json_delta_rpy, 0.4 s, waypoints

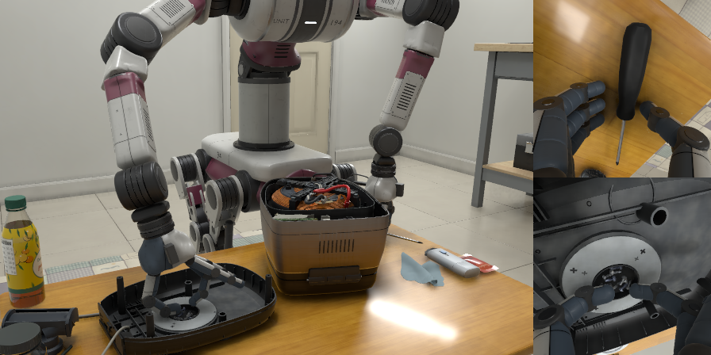R 663 -485 20, 22 23 -95, 0 97 23, 15, tips 0 -17 129, 23 102 129, 0 15 130, -23 101 130. L 511 79 18, 0 0 -100, -43 90 0, 41, tips 0 31 145, 23 -29 146, 0 -28 146, -23 -29 146. Camera 1438 -738 477, -85 45 -26, 47 88 1

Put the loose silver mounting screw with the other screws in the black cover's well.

{"right": {"position": {"x": 0.7, "y": -1.6, "z": 30.7}, "rotation": {"roll": 0.0, "pitch": -0.1, "yaw": 0.0}, "grip": 0.21, "thumb": {"thumb_x": 0.0, "thumb_y": -8.4, "thumb_z": 1.0}, "index": {"index_x": 0.0, "index_y": 0.2, "index_z": -0.2}, "middle": {"middle_x": 0.0, "middle_y": 8.9, "middle_z": 0.5}, "ring": {"ring_x": 0.0, "ring_y": 0.8, "ring_z": -0.6}}, "left": {"position": {"x": -1.0, "y": -0.5, "z": 37.9}, "rotation": {"roll": -0.6, "pitch": 0.0, "yaw": 0.5}, "thumb": {"thumb_x": 0.0, "thumb_y": -0.2, "thumb_z": -0.1}, "index": {"index_x": 0.0, "index_y": -0.1, "index_z": -0.1}, "middle": {"middle_x": 0.0, "middle_y": 0.1, "middle_z": 0.1}, "ring": {"ring_x": 0.0, "ring_y": 0.5, "ring_z": -0.1}}}
